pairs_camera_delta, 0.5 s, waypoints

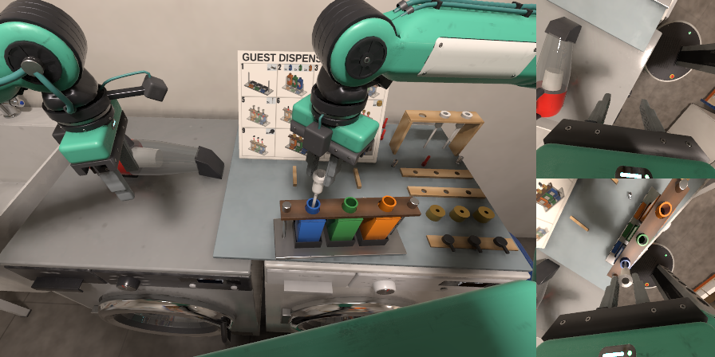R 90 -9 426, 0 66 75, 73 51 -45, 25. L -233 0 417, 0 65 76, 22 74 -63, 54. Base. Camera 568, 0 -65 -76

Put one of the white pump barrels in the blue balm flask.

R: position x=+0 y=+29 z=+33 rotation rx=+0.0 ry=-0.1 rz=+0.1 grip=-11 | L: position x=+0 y=+0 z=+0 | base forward=+0 left=+0 turn_left=+0.0
